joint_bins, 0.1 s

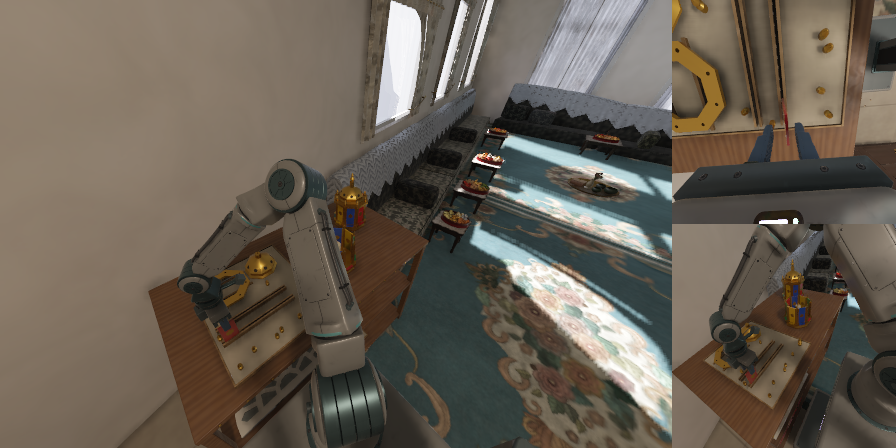R joints -151 -45 -124 119 -54 45 150, 481 127 125, 0 -1 -100, -100 0 0, 30. Torso joints 532. Base. Camera -13 122 796, 58 -54 -61, -68 -74 1

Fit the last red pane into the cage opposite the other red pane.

127 126 126 128 125 127 131 70 128 128 128 128
